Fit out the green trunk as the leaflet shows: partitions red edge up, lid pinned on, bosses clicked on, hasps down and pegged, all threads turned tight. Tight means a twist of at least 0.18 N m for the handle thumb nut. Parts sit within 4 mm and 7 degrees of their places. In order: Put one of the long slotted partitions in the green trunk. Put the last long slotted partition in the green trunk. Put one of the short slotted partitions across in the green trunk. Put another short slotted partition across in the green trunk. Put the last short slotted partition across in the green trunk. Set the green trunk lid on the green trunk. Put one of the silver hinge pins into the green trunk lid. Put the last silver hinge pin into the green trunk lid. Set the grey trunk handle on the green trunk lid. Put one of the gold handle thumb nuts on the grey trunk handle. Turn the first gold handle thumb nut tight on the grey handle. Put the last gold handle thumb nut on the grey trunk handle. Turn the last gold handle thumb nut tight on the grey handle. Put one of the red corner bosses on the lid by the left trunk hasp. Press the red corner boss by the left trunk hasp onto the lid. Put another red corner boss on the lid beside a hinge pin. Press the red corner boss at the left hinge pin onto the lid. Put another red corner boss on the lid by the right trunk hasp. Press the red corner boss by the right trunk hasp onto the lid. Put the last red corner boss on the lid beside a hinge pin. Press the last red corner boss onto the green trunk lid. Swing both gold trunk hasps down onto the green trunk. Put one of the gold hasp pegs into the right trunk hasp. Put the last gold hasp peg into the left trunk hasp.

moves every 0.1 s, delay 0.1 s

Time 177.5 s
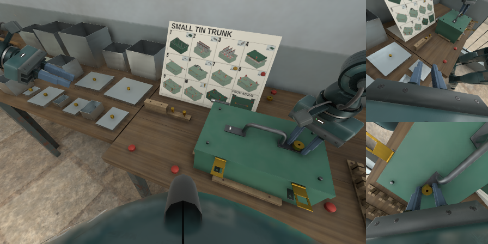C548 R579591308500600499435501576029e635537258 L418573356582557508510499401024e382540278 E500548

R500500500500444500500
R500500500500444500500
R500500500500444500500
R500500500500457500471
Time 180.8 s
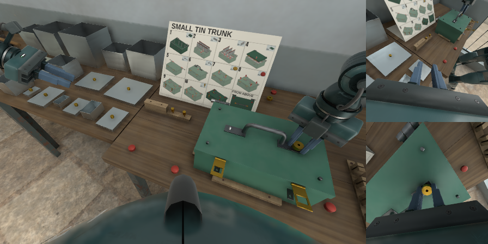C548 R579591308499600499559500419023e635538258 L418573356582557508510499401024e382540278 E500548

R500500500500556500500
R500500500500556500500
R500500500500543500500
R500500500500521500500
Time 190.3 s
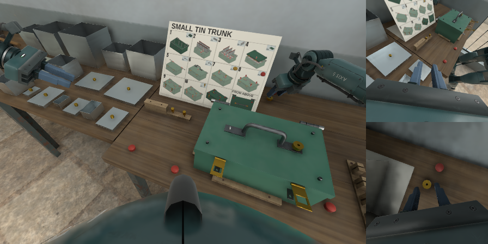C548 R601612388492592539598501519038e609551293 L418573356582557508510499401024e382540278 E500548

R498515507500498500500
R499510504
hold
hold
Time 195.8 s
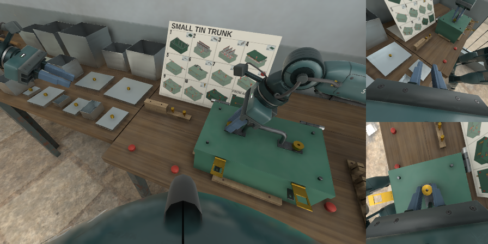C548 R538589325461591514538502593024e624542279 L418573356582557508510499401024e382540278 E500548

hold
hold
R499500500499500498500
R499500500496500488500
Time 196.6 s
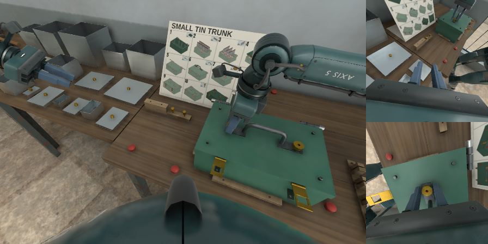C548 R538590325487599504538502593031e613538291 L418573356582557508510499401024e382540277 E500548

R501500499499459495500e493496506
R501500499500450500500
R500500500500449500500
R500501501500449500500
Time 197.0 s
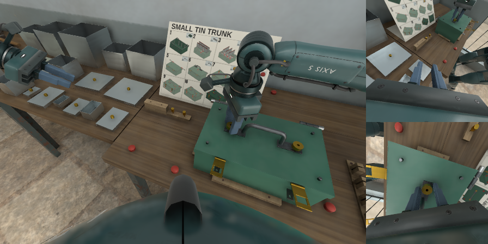C548 R539590324500600499477501597031e607537296 L418573356582557508510499401024e382540278 E500548

R500500500500449500500
R500500500500448501500
R500500500500448501500e501498500
R500500500500448500500
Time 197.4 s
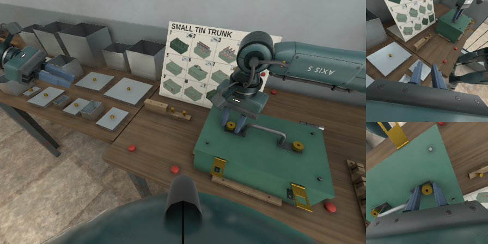C548 R539590324500600499415501553031e607537296 L418573356582557508510499401024e382540278 E500548

R500500500501448500500
R500500500500448500500
R500500500500452500469
R500500500500470500500
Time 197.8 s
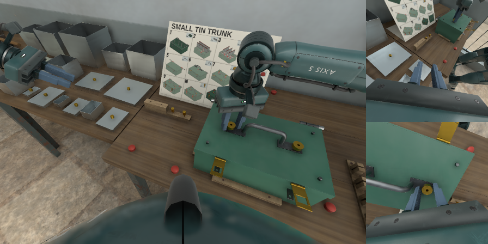C548 R539590324500600499402500478031e608537296 L418573356582557508510499401024e382540278 E500548

R500500500500490500500
hold
hold
hold
R500500500500524500500
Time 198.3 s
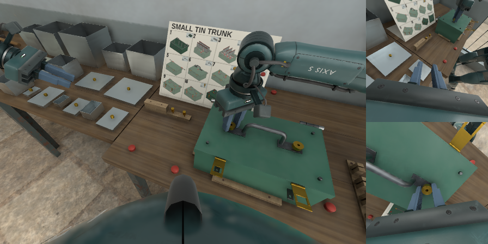C548 R539590324500600499408500461024e608537296 L418573356582557508510499401024e382540278 E500548

R500501500500548500500e501498500
R500501500500556500500
R500501500500557500500
R500501500500557500500
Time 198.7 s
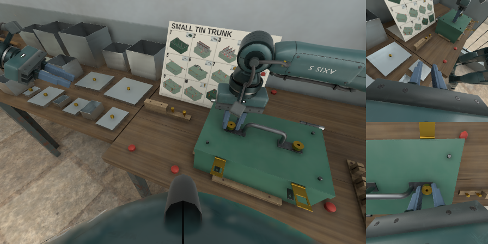C548 R539590324500600499404501527024e608537296 L418573356582557508510499401024e382540278 E500548

R500501500500557500500e500499501
R500501500500557500500
R500501500500557500500
R500501500500558500500
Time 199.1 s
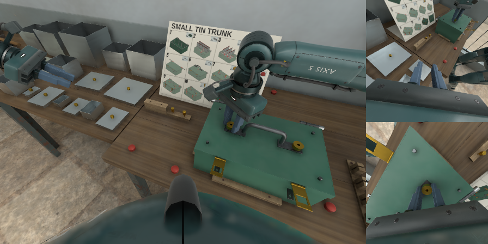C548 R539590324501600499458501591024e608537296 L418573356582557508510499401024e382540278 E500548

R500501500500557500500e500499501
R500501500499557500500
R500501500499557500500
R500501500500557500500e500499501
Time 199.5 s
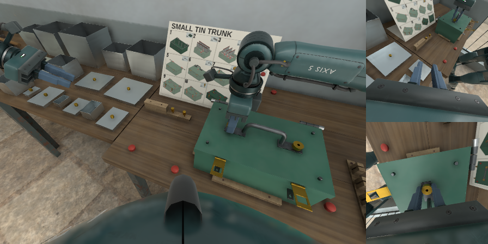C548 R539590324500600499543501590024e608537296 L418573356582557508510499401024e382540278 E500548

R500501500500556500500
R500501500500557500500
R500501501500557500500e501499500
R500501501500557500500
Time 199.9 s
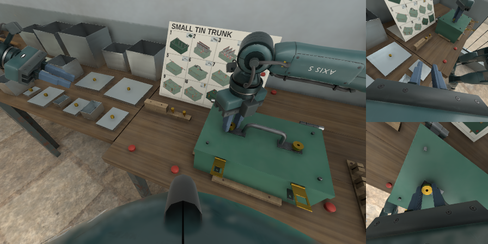C548 R539590324500600499596500527024e608537296 L418574356582557508510499401024e382540278 E500548

R500501501500558500500
R500501501500557500500
R500501501500557500500e500497500 Le500500501
R500501501500558500500
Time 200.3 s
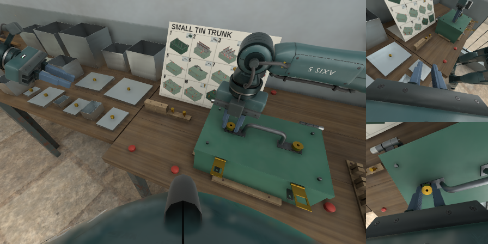C548 R539591324500600499583500444024e608537296 L418574356582557508510499401024e382541278 E500548

R500501501500557500500
R500501501500556500500
R500501500500553500500
R500501500500533500500
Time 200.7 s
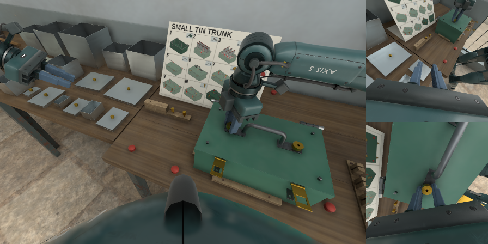C548 R539591324500600499512499401024e608536296 L418574356582557508510499401024e382540278 E500548

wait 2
R500501500500500500500
hold
R500501500500500500510
R500501500500500500505
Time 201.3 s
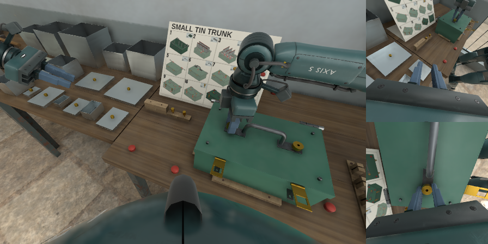C548 R539591324500600500492500400024e608537296 L418574356582557508510499401024e382540278 E500548

hold
hold
R500499500500495500500
R500500500500476500500e501497499
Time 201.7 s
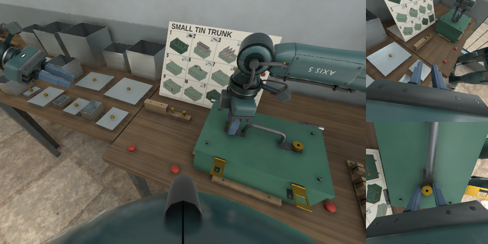C548 R539591324500600499492499400029e608537296 L418574356582557508510499401024e382540278 E500548

R500500500500456500500
R500500500500447500500
R500500500500444500500
R500500500500444500500
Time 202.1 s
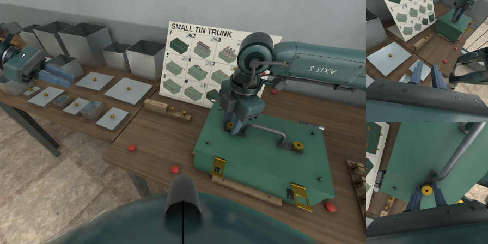C548 R539591324500600499546499411029e608536296 L418573356582557508510499401024e382540278 E500548

R500500500500444500500
R500500501500444500500
R500500501500444500500e500499501
R500500500500444500500
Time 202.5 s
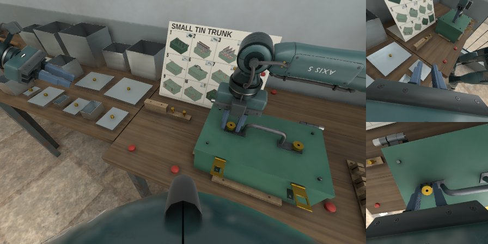C548 R539591324500600499597500476029e608537296 L418573356582557508510499401024e382540278 E500548

R500500500500445501500
R500500500500444501500
R501500500500444500500
R500500500500444500500e500498501
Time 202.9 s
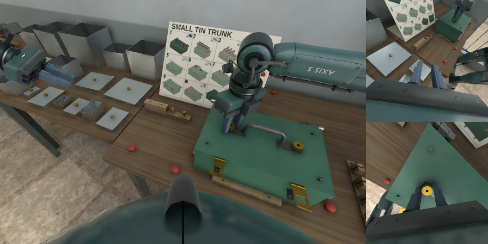C548 R539591324500600498583501557029e608537296 L418574356582557508510499401024e382540278 E500548

R500500500500444500500
R500500500500444500500
R500500500500444500500
R500500500500444500500
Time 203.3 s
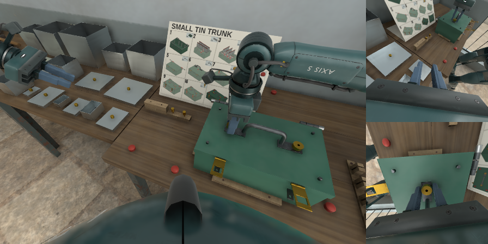C548 R539591324501600499522501597029e607537296 L418573356582557508510499401024e382540278 E500548

R500500500500444501500
R500500500500444501500e502499499
R500500500500444500500
R500500500500444500500
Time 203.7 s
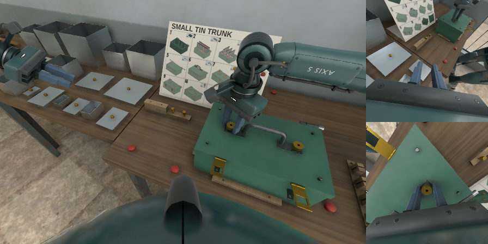C548 R539591324500600499434501575029e608537296 L418573356582557508510499401024e382540278 E500548

R500500500500444500500
R501500500501445500500
R500500500500445500500e501498500
R500500500500445500500
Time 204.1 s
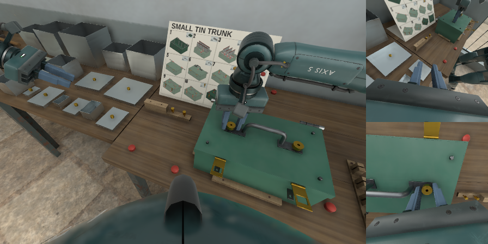C548 R539591324500600500400500500029e608537296 L418573356582557508510499401024e382540278 E500548

R500500500500448500471
R500500500500467500500
hold
hold
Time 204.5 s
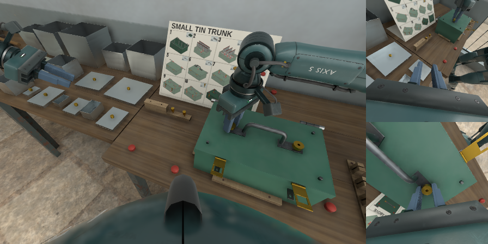C548 R539590324500600499422500438025e608537296 L418573356582557508510499401024e382540278 E500548

R500500500500504500500
R500500500500523500500
R500500500500544500500
R500500500500554500500e500497501
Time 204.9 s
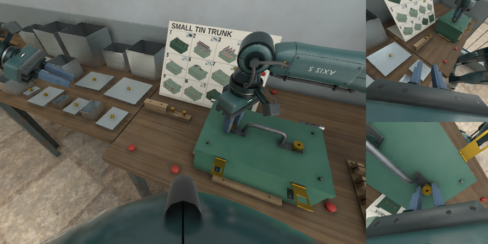C548 R539590324500600499416500446024e608537296 L418573356582557508510499401024e382540278 E500548

R500500500500556500500
R500500500500556500500
R500500500500555500500
R500500500500556500500
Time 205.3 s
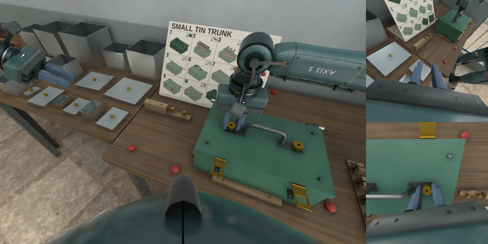C548 R539591324500600499404500526024e608537296 L418573356582557508510499401024e382540278 E500548

R500500500500556500500e499498501
R500500500499556500500
R500500500499556500500
R500500500500556500500
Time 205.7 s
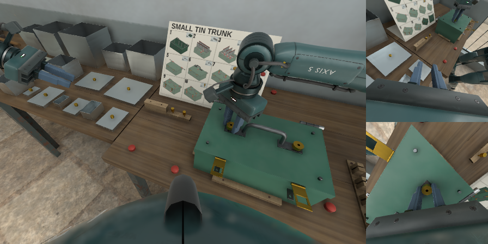C548 R539591324500600499456501590024e608537296 L418573356582557508510499401024e382540278 E500548

R500500500500556500500e501499500
R500500500500557500500
R500500500500557500500
R500500500499556500500e499499501
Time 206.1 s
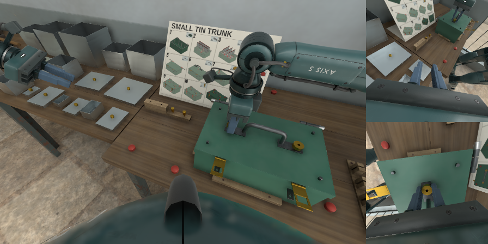C548 R539591324500600499538501593024e608537296 L418573356582557508510499401024e382540278 E500548

R500500500499556500500
R500500501500555500500
R500500501500556500500
R500500501500556500500e500498501
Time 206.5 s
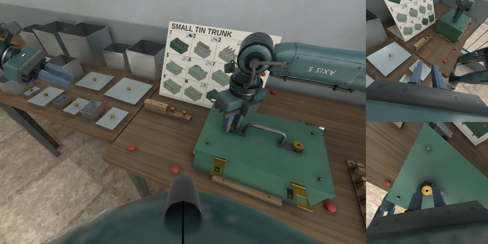C548 R539591324500600499594500533024e608537296 L418573356582557508510499401024e382540278 E500548

R500500501500556500500
R500500501500556500500
R500500501500556500500e500498500 Le500500501
R500500501500556500500
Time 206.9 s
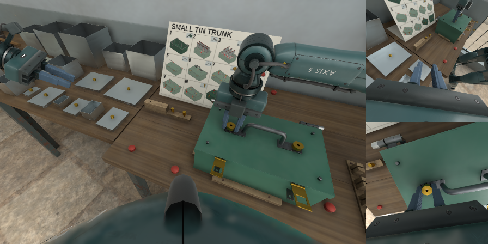C548 R539591324500600499588500452024e608537296 L418574356582557508510499401024e382540278 E500548

R500500501500556500500
R500500500500557500500
R500500500500552500500
R500500500500532500500e500497499
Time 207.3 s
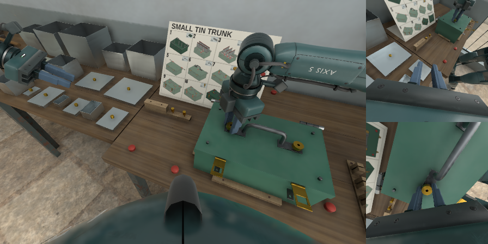C548 R539591324500600499532499405024e608537296 L418573356582557508510499401024e382540278 E500548

R500500500500512500500
hold
hold
R500500500500500500510
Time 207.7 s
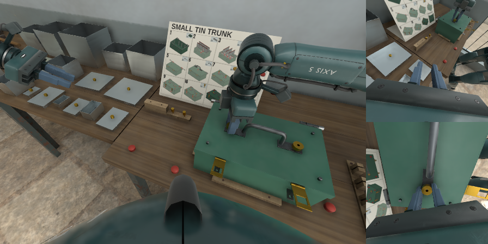C548 R539591324500600500492500400024e608536296 L418574356582557508510499401024e382540278 E500548

R500500500500500500505
hold
hold
R500500500500496500500
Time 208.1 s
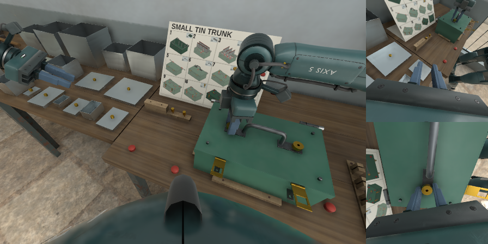C548 R539591324500600500492500400029e608536296 L418574356582557508510499401024e382540278 E500548

R500500500500476500500
R500500500500455500500
R500500500500446500500
R500500500500445500500
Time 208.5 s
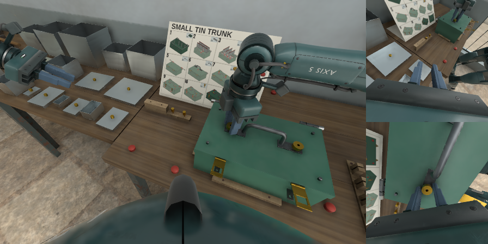C548 R539591324500600499527500404029e608536296 L418574356582557508510499401024e382540278 E500548

R500500500500445500500
R500500500500444500500
R500500500500444500500
R500500500500444500500e500498501
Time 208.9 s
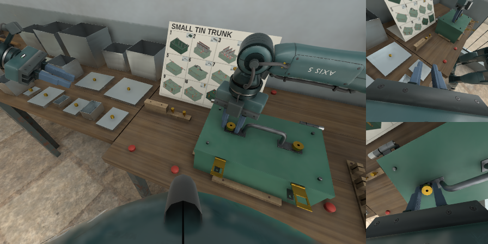C548 R539591324500600499590500456029e608537296 L418574356582557508510499401024e382540278 E500548

R500500500500444500500
R500500500500444500500
R500500500500444500500
R500500501500444501500
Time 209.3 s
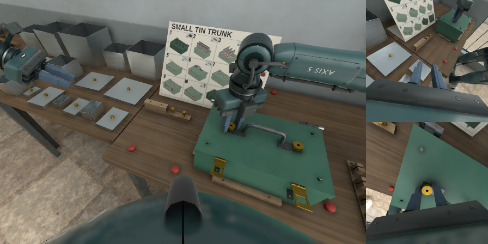C548 R539591324500600499592500538029e608537296 L418574356582557508510499401024e382540278 E500548

R500500500500444501500
R500500500500445500500e501498500
R500500500500445500500
R500500500500445500500
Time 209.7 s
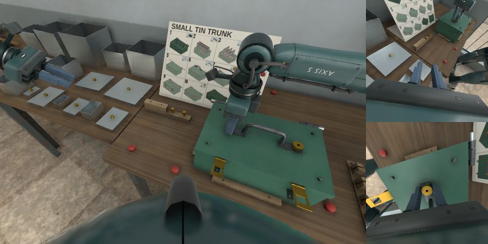C548 R539591324500600499532501595029e608537296 L418574356582557508510499401024e382540278 E500548

R500500500500444500500
R500500500500444500500
R500500500500444500500
R500500500500444500500e501498500
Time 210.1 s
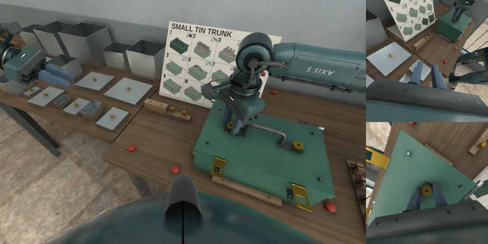C548 R539591324501600499451501587029e607537296 L418573356582557508510499401024e382540278 E500548

R500500500500443500500
R500500500500444500500
R500500500500445501500
R500500500500445501500
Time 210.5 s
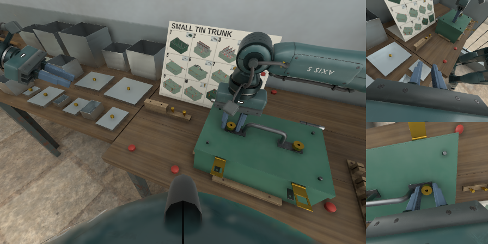C548 R539591324501600499405501531029e607537296 L418573356582557508510499401024e382540278 E500548

R500500500500444500500
R500500500500448500471e501497500
R500500500500468500500
hold
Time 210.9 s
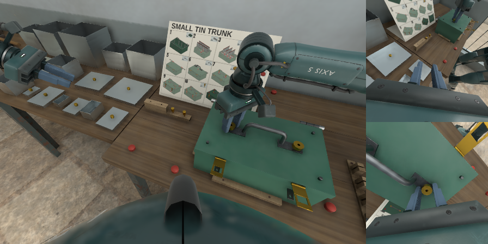C548 R539591324500600499418499443025e608537296 L418573356582557508510499401024e382540278 E500548

R500500500500498500500
R500500500500503500500
R500500500500524500500
R500500500500545500500
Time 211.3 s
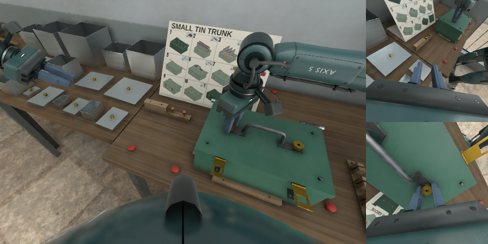C548 R539591324500600499423499436024e608537296 L418573356582557508510499401024e382540278 E500548

R500500500500554500500
R500500500500556499500
R500500500500555499500
R500500500500555500500e501497500
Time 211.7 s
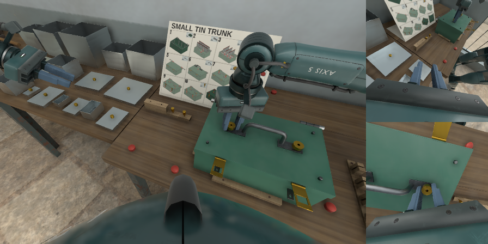C548 R539591324500600499400500506024e608537296 L418573356582557508510499401024e382540278 E500548

R500500500500556500500
R500500500500556500500
R500500500500556500500
R500500500500556500500
